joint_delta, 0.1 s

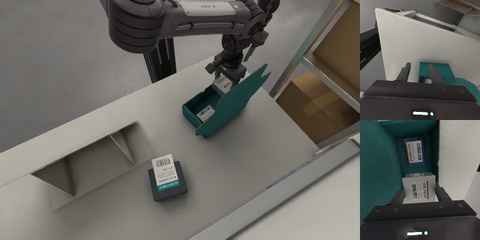R joints 83 13 -108 94 -71 -9 81, 407 -2 150, 0 0 -100, -100 0 0, 71. L joints 83 63 -119 122 -45 -10 52, 335 168 139, 1 -31 -95, 100 1 0, 49. Torso joints 931. Base. Camera 665 -385 734, -38 23 -90, 62 79 -6

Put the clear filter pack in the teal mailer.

R453465469423546481456490 L499496501500500498503500 B500500500
